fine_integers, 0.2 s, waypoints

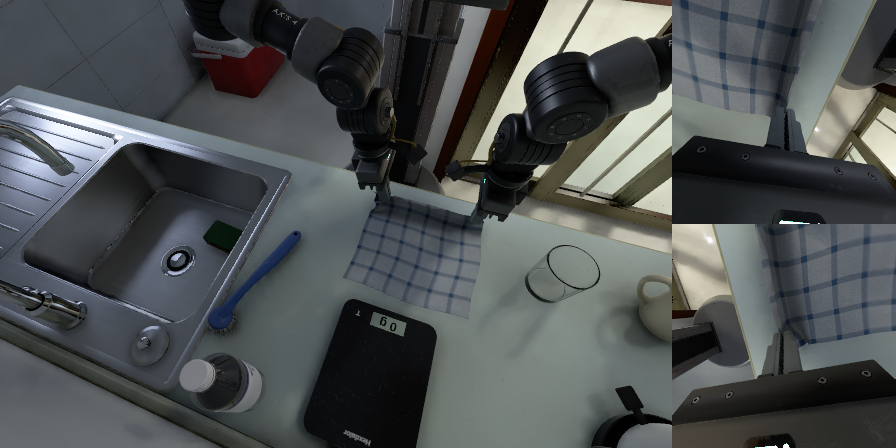R 466 50 840, -1 26 -97, 100 3 -1, 3. L 460 243 838, 0 -1 -100, -100 -3 0, 3. Camera 879 106 1379, -48 -20 -85, -34 94 -3
46569,4984,83986,-20473,-21046,-2661,265,46011,24304,83801,22460,-21870,18,256

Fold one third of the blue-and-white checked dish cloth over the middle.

48898,4999,86171,-20486,-21057,-2662,471,48386,24449,85984,22502,-21873,37,416
